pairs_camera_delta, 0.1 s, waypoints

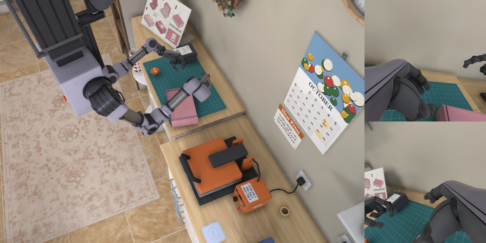R 79 -242 1695, -50 -16 85, 78 -52 36, 96, tips 16 -12 123, 26 104 125, 5 106 125, -11 40 66, -27 38 60. L -16 -331 1816, 39 91 12, -87 40 -27, 28, tips 15 -25 124, 22 -68 125, 5 -68 125, -11 -40 66, -27 -38 59. Base. Camera 1497, -3 -55 -83

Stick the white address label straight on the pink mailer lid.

R: position x=+0 y=+1 z=+0 rotation rx=+0.0 ry=+0.0 rz=+0.1 thumb thumb_x=+0 thumb_y=+0 thumb_z=+0 index index_x=+0 index_y=+1 index_z=+0 middle middle_x=+0 middle_y=+0 middle_z=+0 ring ring_x=+0 ring_y=+0 ring_z=+0 little little_x=+0 little_y=+0 little_z=+0 | L: position x=-1 y=+1 z=+1 rotation rx=+0.0 ry=+0.0 rz=+0.1 grip=+1 thumb thumb_x=+0 thumb_y=+0 thumb_z=+0 index index_x=+0 index_y=+0 index_z=+1 middle middle_x=+0 middle_y=+0 middle_z=+0 ring ring_x=+0 ring_y=+0 ring_z=+0 little little_x=+0 little_y=+0 little_z=-1 | base forward=+26 left=-29 turn_left=+5.4
